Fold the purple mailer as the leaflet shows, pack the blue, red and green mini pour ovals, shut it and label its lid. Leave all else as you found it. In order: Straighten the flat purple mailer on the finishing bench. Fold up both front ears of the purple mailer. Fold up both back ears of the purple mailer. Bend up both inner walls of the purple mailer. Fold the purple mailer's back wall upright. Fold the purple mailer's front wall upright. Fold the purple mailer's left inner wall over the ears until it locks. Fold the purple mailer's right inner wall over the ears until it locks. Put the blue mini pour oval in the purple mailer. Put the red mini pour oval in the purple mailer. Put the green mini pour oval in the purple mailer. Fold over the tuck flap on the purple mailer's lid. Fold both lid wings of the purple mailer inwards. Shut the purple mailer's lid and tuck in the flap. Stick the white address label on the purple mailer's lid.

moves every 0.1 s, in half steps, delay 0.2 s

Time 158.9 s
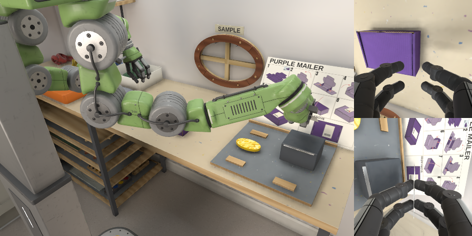C531 R591615441546566560541424551000t519497646i518508646m482507646r482495645e485588406 L448618546531595489427531561028t518522647i518478647m482478647r482522647e390594497

R441504594470500524500
R434504587479500519500 L496498499
R429504584486500514500
R425504582488500510500e479506535
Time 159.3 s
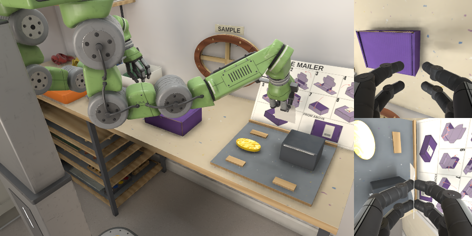C531 R581616461532586540553448567000t519497646i518508646m482507646r482495645e488580417 L448619546531595489427531561028t518522647i518478647m482478647r482522647e390594496

R423506581491498509500e475512533
R421506579493498507500e475516531
R420504577495500505500e472514526
R418504573495500503500e468512522
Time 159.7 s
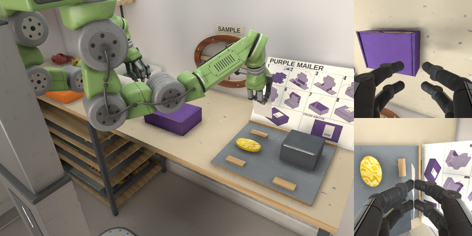C531 R566618478526591533556458571000t519497646i518508646m482507646r482495645e483581424 L448618546531595489427531561028t518522647i518478647m482478647r482522647e390594497

R415502570e467516517 Le495482495
R411504565e465520515
R408504561502498500500e462516508
R406504559504498499500e459512504
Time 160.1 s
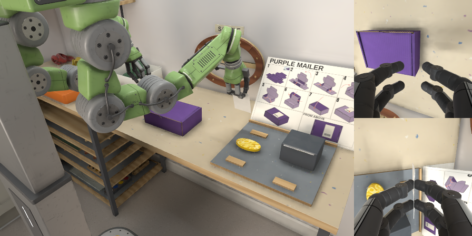C531 R549619493525592530557461572000t519497646i518508646m482507646r482495645e476584428 L448618546531595489427531560028t518522647i518478647m482478647r482522647e390593496

R406500557507500497500e458512498
R405500554509500495500
R403502550509498493500
R402502548511498492500
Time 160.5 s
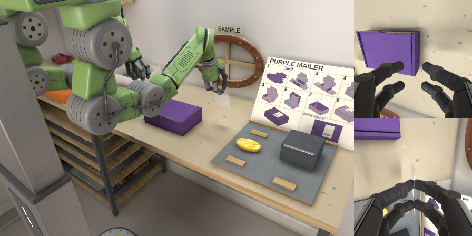C531 R530619505527591533556458571000t519497646i518508646m482507646r482495645e467587429 L448619546531595489427531561028t518522647i518478647m482478647r482522647e389592496

R398504543516500490500
R397508539520500489500
R394516531525500482500i500484492r500510495
R395522523532498476500
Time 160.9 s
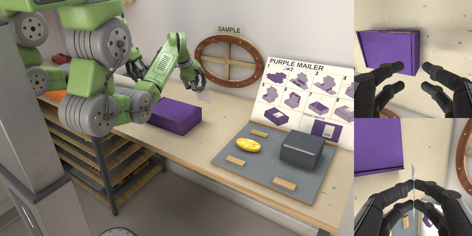C531 R509620516533585541552447567000t519497646i518508646m482507646r482495645e458591425 L448619546531594489427531561028t518522647i518478647m482478647r482522647e389592496

R395528510539498469500
R405528502541498468500
R438520499530498478500
R476508498
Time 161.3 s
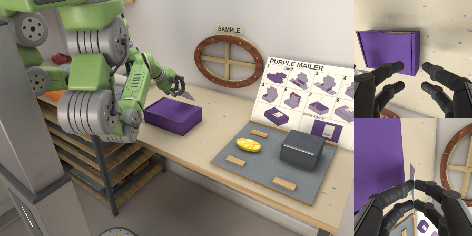C531 R488624520547566559540425552000t519497646i518508646m482507646r482495645e449598411 L448619546531594489427531561028t518522647i518478647m482478647r482522647e389592496

hold
hold
hold
hold
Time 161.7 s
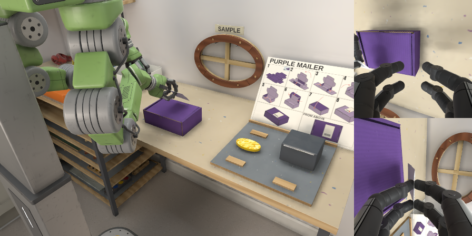C531 R483626521550557565535418545000t519497646i518508646m482507646r482495645e449602404 L448619546531594489427531561028t518522647i518478647m482478647r482522647e390592496

hold
R501500494
hold
hold
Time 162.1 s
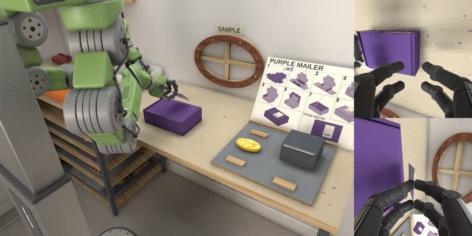C531 R483626521550557565535418545000t519497646i518508646m482507646r482495645e449602404 L448618546531594489427531561028t518522647i518478647m482478647r482522647e389592496

hold
R500512500 L535502497508510503500e521492505
R500524500500498500500 L569506496515522508500e543486513
R500532498e500504498 L590508495517528509500e556486517
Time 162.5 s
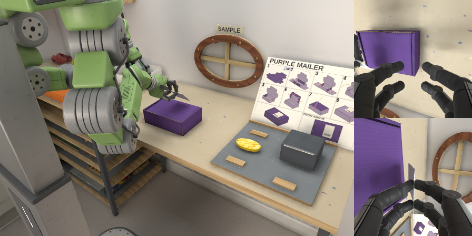C531 R483626520550557565535418545000t519497646i518508646m482507646r482495645e449602403 L448619546531595489427531561028t518522647i518478647m482478647r482522647e389592496

R501532496 L590510495517528509500
R494532489 L588508495519528509500
R488530484 L588510495519530507500
R485528481 L586512493519530507500
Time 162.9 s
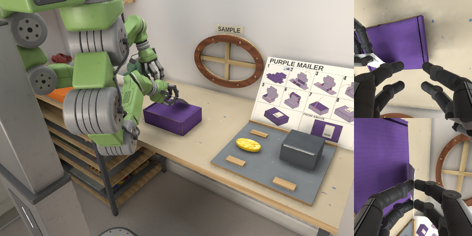C531 R483633520550557565535418546000t519497646i518508646m482507646r482495645e449603403 L466621546522597495438518577028t518522647i518478647m482478647r482522647e400590499

R485526481 L585518489519528507500
R486526484 L580526482519528507500
R490524486 L573536475517528509500
R493522491 L560550467517530509500
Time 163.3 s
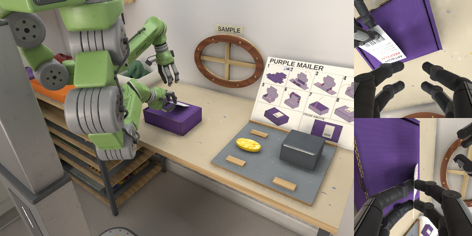C531 R481639517550557565534418546000t519497646i518508646m482507646r482495645e449604399 L484624545516599503455505589028t518522647i518478647m482478647r482522647e413589501

R495518493 L545558458519530507500
R494510497 L531566452519528507500
L523566455517526507500
R498498500 L513558470512518504500
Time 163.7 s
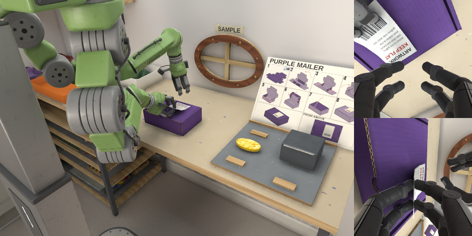C531 R480643515549557565534418546000t519497646i518508646m482507646r482495645e449604397 L495635538511599512475491596028t518522647i518478647m482478647r482522647e421591497

L504546488
R500500502 L498532500
L496522501
L496518501
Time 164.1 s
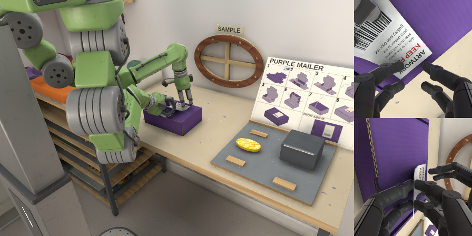C531 R480643515549557565534418546000t519497646i518508646m482507646r482495645e449605397 L498646533510598518485484598027t518522647i518479646m482478647r482522647e422596492

hold
Li500497503
Rt500511494i500483492r500510496 Li500496504
Rt500508496i500487494m500489495r500507497 Lm500499500
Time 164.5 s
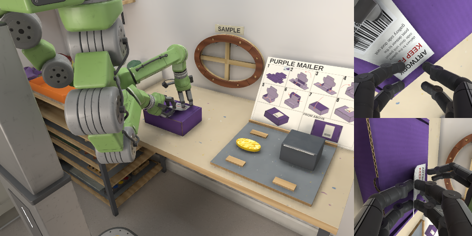C531 R480643515550557565534418546000t519497646i518508646m482507646r482495645e449605398 L498647533510598517485484598025t518522647i518480644m482479647r482522647e422596492

R500498502t500503498i500496498m500496498r500503499 Li500495505
R500496502t500499500i500501500m500501500r500499500
Rt500499500i500501500m500501500r500499500 Li500494505
R498496502t500498500i500502500m500502500r500498500 Li500493504
Rt500498500i500502500m500502500r500498500
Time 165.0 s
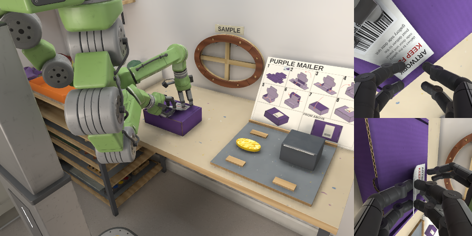C531 R480643515550557565534418546000t519495646i518509646m482508646r482494645e449605398 L498647533510598517485485598025t518522647i518481646m482478647r482522647e422596492

Rt500493500i500506500m500506500r500494500 Li500492504
R500498502t500485499i500511500m500511500r500486500 Li500491504
Rt500479499i500516501m500516501r500479500e499516496
R498498498t500480498i500512500r500478499 Li500490504
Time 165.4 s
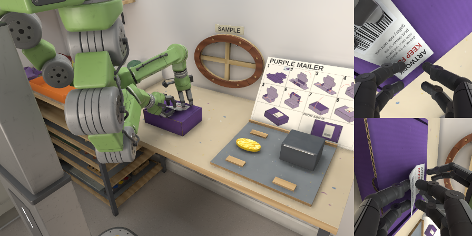C531 R480643515550557565534418546008t519489647i518513646m482512646r482489646e449605398 L498646533510598517485485598025t518522647i518480646m482478647r482522647e422596492

R495496495t500487498i500506500m500507500r500483499
R490498488t500493498r500488499e501506490 Le492508497
R486500484t500501500i500495499m500495499r500501500 Li500491504
R485500481t500505501i500494499m500493499r500505500
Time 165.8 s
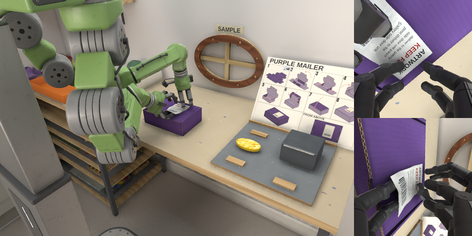C531 R480642516550557566534418545042t518468645i518526646m482525647r482470645e449606398 L498646533510598517485485598027t518522647i518478646m482478647r482522647e422596493

R485498480t500505501r500505500
R483496479t500503500r500504499
R485496480t500503499i500497499m500496499r500504499
R483496479t500502500i500498500m500498500r500503499 L496520501i500493504
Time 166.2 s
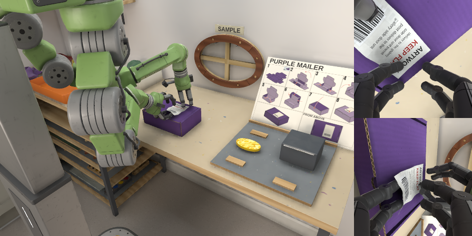C531 R478642514550557566534417545031t518473646i518521646m482519646r482475646e449606396 L498646533509598516485485598029t518522647i518477646m482478647r482522647e422596493

R480496475r500501499
R476498470t501499501i500507501m500509501r500496500 Li500492504
R476498468i500507501m500509501
R485500481t500499500r500497501
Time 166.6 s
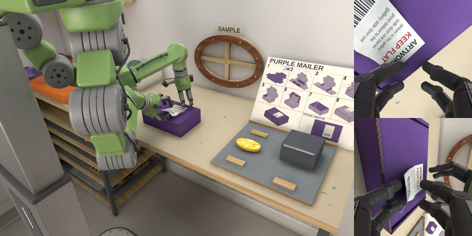C531 R475641509549557566534418546028t518475646i518519646m482517646r482478646e450606392 L498646533510598517485485598027t518522647i518479646m482478647r482522647e422596493

R495500495
Li500488505
hold
hold
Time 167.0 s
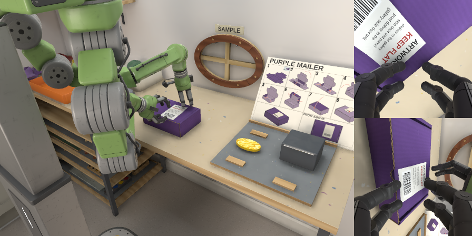C531 R473641506549557566534418546035t518474646i518525646m482526646r482474647e452605389 L498646533510598517485484598026t518522647i518480646m482478647r482522647e422596492

Li500487504
R499502504
R499502506
Li500486504
hold
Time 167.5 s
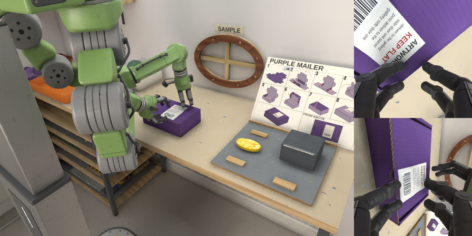C531 R473641506549557565534418546035t518474646i518525646m482526646r482474647e452605389 L498646533510598517485485598026t518522647i518480647m482478647r482522647e422596492

Li500486503
Li500485503
R497500495500502500500 L494520499
R482496473500510500500 L493516493500502500500
R471490449500520500500e524500485 L488514484500500500500i500485504e491508495
R484482435500524500500 L480514475500486500500
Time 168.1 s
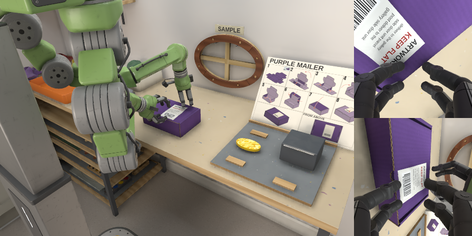C531 R472641506550557565535418545035t518474646i518525646m482526646r482474647e452605389 L498646533510598517485484598027t518522647i518479646m482478647r482522647e422596492

R505478430500526500500 L470512469500472500500i500483504
R521476430500526500500 L464512468500464500500
R529474431500526498500 L464512468500462500500i500482504
R532474434500526498500 L464512468496462499500
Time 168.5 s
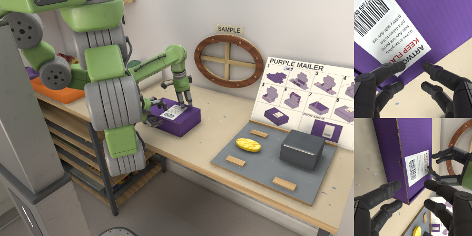C531 R470638494558557557541418540035t518474646i518525646m482526646r482474647e457603385 L496646530509598518477485596026t518522647i518480646m482478647r482522647e420597490

R531478442500524500500 L463514466492464501500i500482504
R520486465 L461516466490464500500
L459516463488464498500
R500498498498502498500 L459516463488464496500
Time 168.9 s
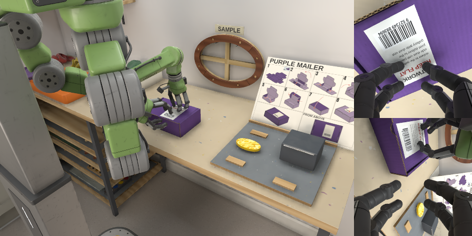C531 R476633480567557547547418532035t518474646i518525646m482526646r482474647e460600379 L490646524505598517452487587028t518522647i518478647m482478647r482522647e415598487

L461516466488464496500
L466516473488464496500i500487503
L471518479490466497500i500489503
L487516494494480499500i500492502
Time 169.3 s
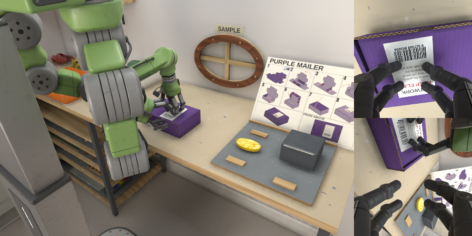C531 R478633479569557545548418531035t518474646i518525646m482526646r482474647e460599378 L483647517505599510432496573032t518522647i518474648m482478647r482522647e409600485

L501516508i500494502
L516514527i500495502
L530514543i500497502
L537514552504498503500i500498502
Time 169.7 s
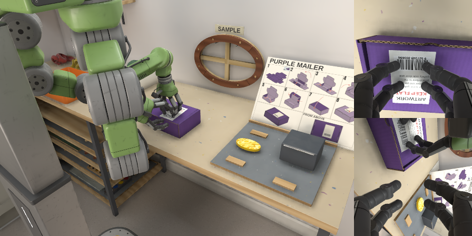C531 R477633479569557545548418531035t518474646i518525646m482526646r482474647e460599378 L480648515506600505422502562034t518522647i518471648m482478647r482522647e407600485

L536514554i500500501
L534514554i500500501
L531514547i500501501
L523514538i500501502
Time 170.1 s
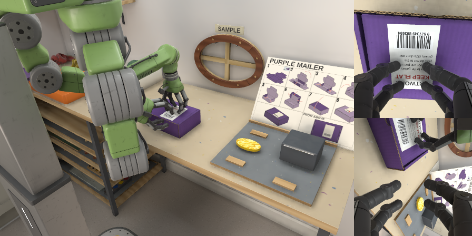C531 R477633478569557545548418531035t518474646i518525646m482526646r482474647e460599378 L489647525506600505422502562033t518522647i518473647m482478647r482522647e417595492

L514514528t500501500
L506514517i500500502
hold
hold
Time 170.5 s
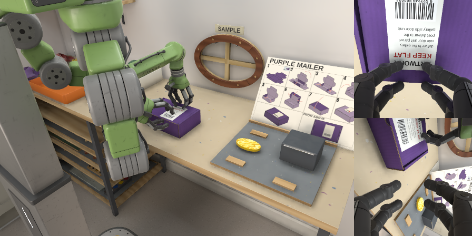C531 R477633478569557545548418531035t518474646i518525646m482526646r482474647e460599378 L494647532505600505422501562028t518521646i518477647m482478647r482522647e422592495

L495512503
L495500503t500501501
L495480503502498500500
L491448505499500496500i500499501
L483420506495502491500t500499500i500501499
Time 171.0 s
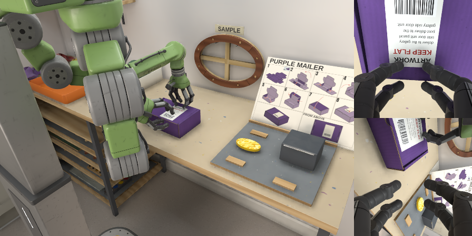C531 R478633479569557545548418531035t518474646i518525646m482526646r482474647e460599378 L494647532505600505422501562029t518522647i518477648m482478647r482522647e421592495

L456420510494502489500i500502498
L431434516492500489500
L414452521492502489500
L409464525492502489500
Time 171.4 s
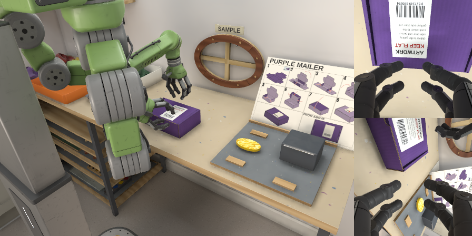C531 R478633479569557545548418531035t518474646i518525646m482526646r482474647e460599378 L490634534511599503422506562029t518522647i518477648m482478647r482522647e417589496

L407470526490502488500
L405472526490502488500
L405474524492502489500
L405474524491502491500
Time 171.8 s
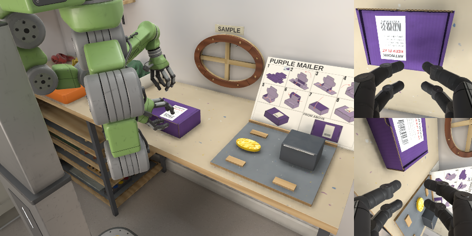C531 R478633479569557545548418531035t518474646i518525646m482526646r482474647e460599378 L473626538520598497424517563028t518522647i518478647m482478647r482522647e404591495

L405474524491502491500
L410478523491502491500
L441486515495502493500
hold
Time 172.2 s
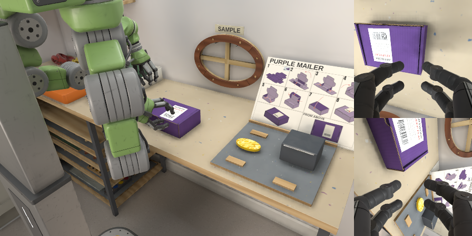C531 R478633479569557545548418531035t518474646i518525646m482526646r482474647e460599378 L454620543528596491427527562028t518522647i518478647m482478647r482522647e391590494

hold
L500500498
hold
hold
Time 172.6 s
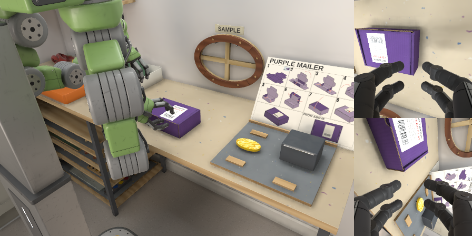C531 R478633479569557545548418531035t518474646i518525646m482526646r482474647e460599378 L447618545531595489428531562028t518522647i518478647m482478647r482522647e388589494

hold
hold
hold
hold
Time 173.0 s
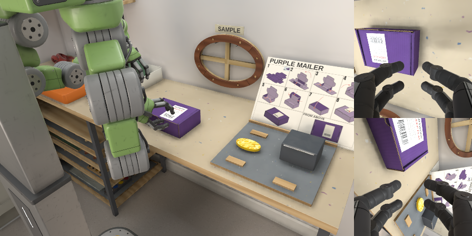C531 R478633479569557545548418531035t518474646i518525646m482526646r482474647e460599378 L447618545530595489428530562028t518522647i518478647m482478647r482522647e388589493

hold
hold
hold
hold
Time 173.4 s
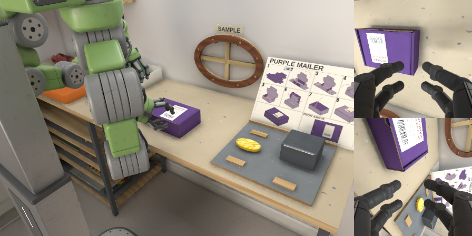C531 R478633479569557545548418531035t518474646i518525646m482526646r482474647e460599378 L447619545530595489428530562028t518522647i518478647m482478647r482522647e388589493

hold
hold
hold
hold
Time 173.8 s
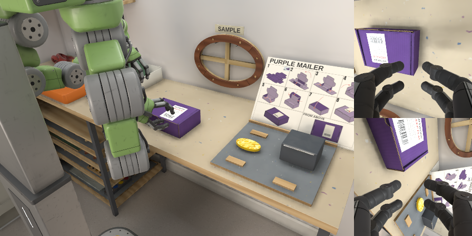C531 R478633479569557545548418531035t518474646i518525646m482526646r482474647e460599378 L447619545530595489428530562028t518522647i518478647m482478647r482522647e388589493

done
